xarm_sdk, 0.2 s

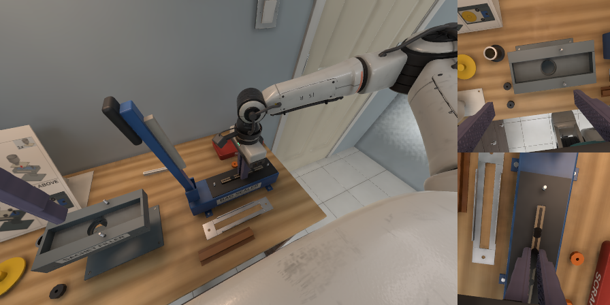R 405 -201 80, 0 0 -100, 100 -1 0, 11. L 340 250 272, 0 0 -100, 0 -100 0, 128. Base. Head -24 47. Camera 143 -32 517, 62 -28 -73, -41 -91 0
right.set_servo_cartesian([404.5, -201.4, 80.3, 179.8, -0.1, 89.5])
right.set_gripper_position(72)
left.set_servo_cartesian([339.7, 249.7, 271.8, 180.0, 0.0, 0.0])
left.set_gripper_position(850)
base.move(0.0, 0.0, 0.0)
head.move(-23.9, 47.1)

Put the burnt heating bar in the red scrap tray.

right.set_servo_cartesian([405.9, -202.0, 90.4, 179.7, -0.1, 89.5])
right.set_gripper_position(0)
base.move(-0.2, 0.0, 0.0)
head.move(-24.1, 47.0)
